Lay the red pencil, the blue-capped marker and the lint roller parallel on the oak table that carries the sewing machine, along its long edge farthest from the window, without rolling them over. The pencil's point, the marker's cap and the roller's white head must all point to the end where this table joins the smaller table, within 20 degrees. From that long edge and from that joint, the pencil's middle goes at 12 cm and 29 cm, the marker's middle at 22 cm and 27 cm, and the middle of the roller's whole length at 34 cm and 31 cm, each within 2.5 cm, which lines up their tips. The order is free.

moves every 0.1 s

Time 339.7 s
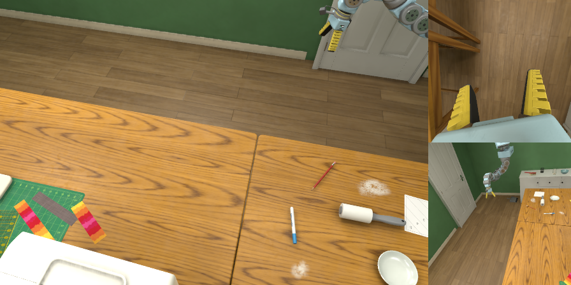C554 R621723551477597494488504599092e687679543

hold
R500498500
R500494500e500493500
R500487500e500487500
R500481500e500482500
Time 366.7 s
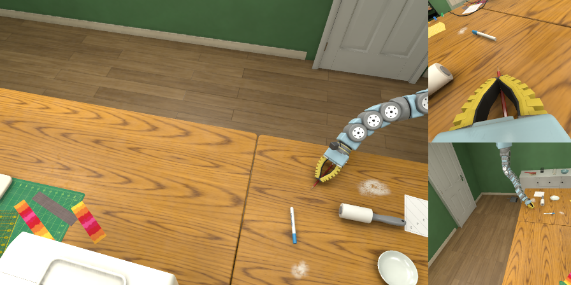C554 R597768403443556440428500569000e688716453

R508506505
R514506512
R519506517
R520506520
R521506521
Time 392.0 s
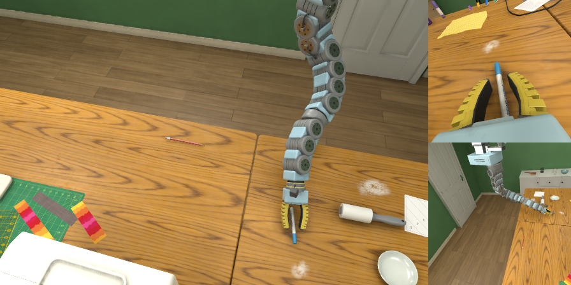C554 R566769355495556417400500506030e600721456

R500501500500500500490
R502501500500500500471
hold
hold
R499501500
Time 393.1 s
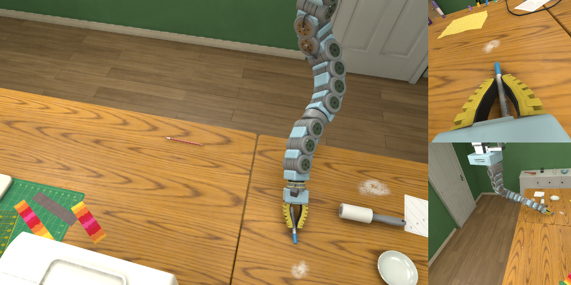C554 R567769355495556417400500506007e600720456

R500495502500500500530
R500490506
R501486508
R502484509
R500482510
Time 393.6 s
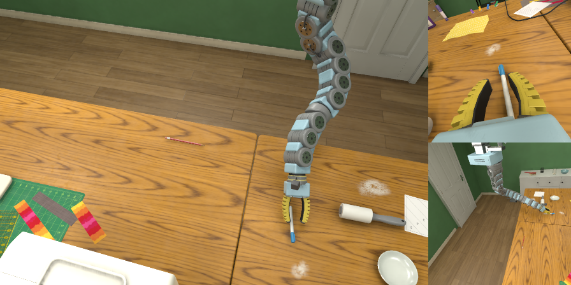C554 R567762359495556417400500506037e604717457

R501484510
R501487508
R500489506
R501494503
R501498501
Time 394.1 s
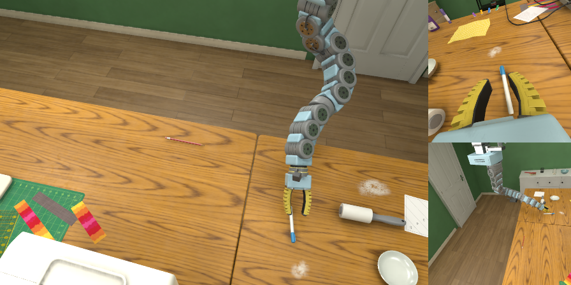C554 R567756363495556418400500506037e607713459

hold
hold
hold
hold
hold
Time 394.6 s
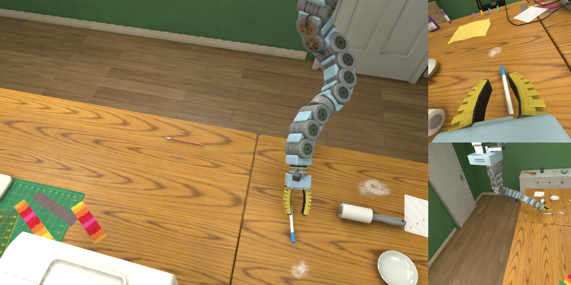C554 R567756363495556417400500506037e608713459

hold
hold
hold
R500500500500500500463
hold
hold
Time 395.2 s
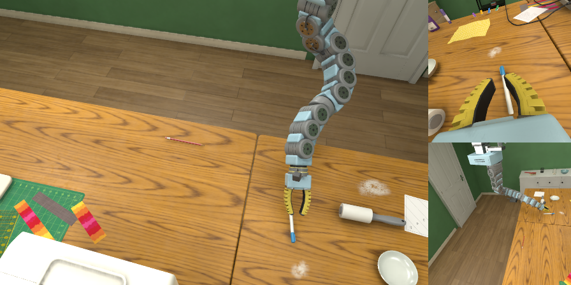C554 R567756363495556417400500506013e607713459

hold
hold
hold
hold
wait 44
R495508493
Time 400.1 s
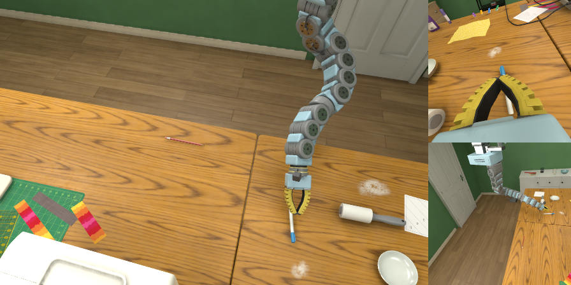C554 R567756362495556417400500506000e607713459

R489518485
R488521483
R490520489500501500500
R496515495
R498510498
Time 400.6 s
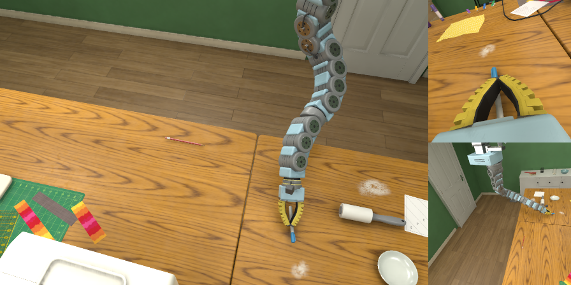C554 R562766356495556417400500506000e599719455

hold
R501502500
R503502500
R504502500
R505502500
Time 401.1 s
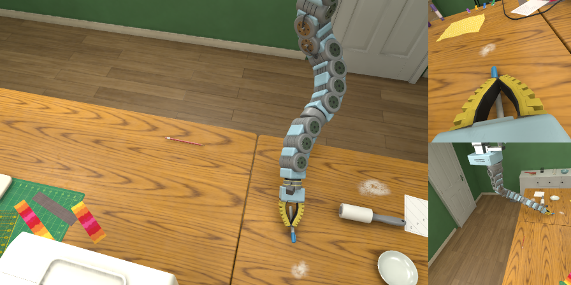C554 R563767356495556417400500507000e599719455

R506502500
R505502500
R503502500
R502501500
R502499500
